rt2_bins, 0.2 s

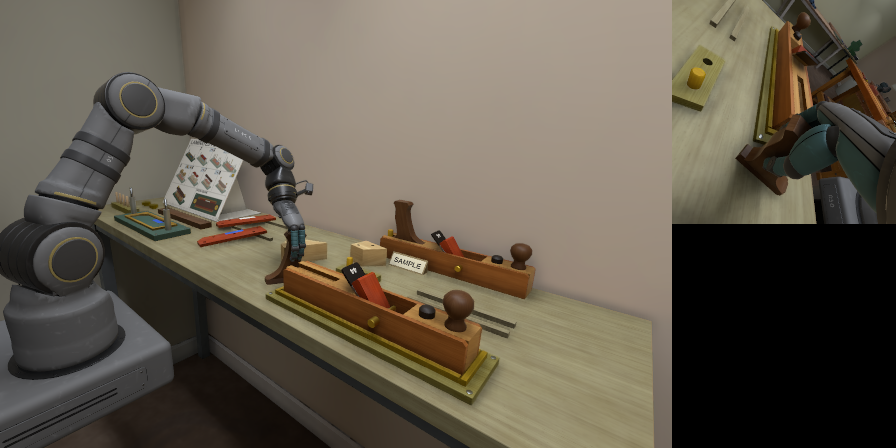R 459 -90 62, 0 0 -100, -46 -89 0, 21, tips 13 22 105, 18 56 105, 3 55 106. Base. Camera -36 -632 335, 73 63 -27, 66 -75 3

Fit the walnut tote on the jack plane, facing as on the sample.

0 128 128 128 128 128 128 238 130 138 125 127 125 127 128 124 127 128 128 128
